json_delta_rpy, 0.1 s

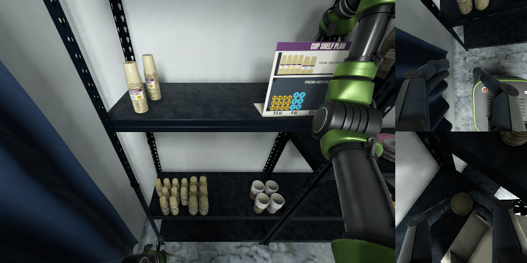R 722 -472 1477, 32 -38 -87, -76 -65 0, 32, tips 0 -25 145, 12 22 147, -12 26 146. L 331 196 707, 47 23 -85, -12 -94 -32, 44, tips 0 31 145, 12 -30 147, -12 -30 147. Base. Head 0 38. Camera 120 -2 1597, 79 0 -62, 0 -100 0

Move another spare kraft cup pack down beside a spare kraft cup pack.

{"right": {"position": {"x": 0.4, "y": 15.3, "z": 7.0}, "rotation": {"roll": 0.5, "pitch": -1.8, "yaw": 2.7}, "grip": 0.14}}
